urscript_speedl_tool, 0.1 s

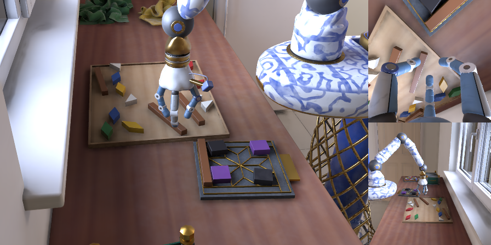R -5 599 961, 0 100 -1, -91 0 -42, 44, tips 0 -30 147, 26 15 146, -26 15 146. Base. Camera 667, 1 54 84, 100 -3 0

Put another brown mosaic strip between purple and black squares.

speedl(in_tool([-0.204, -0.009, 0.038, 0.02, -0.09, -0.49]), a=5)
rq_move(176)
set_thumb([0.000, 0.000, 0.000])
set_index([0.000, 0.000, 0.000])
set_middle([0.000, 0.000, 0.000])
set_base([0.000, 0.000, 0.00])
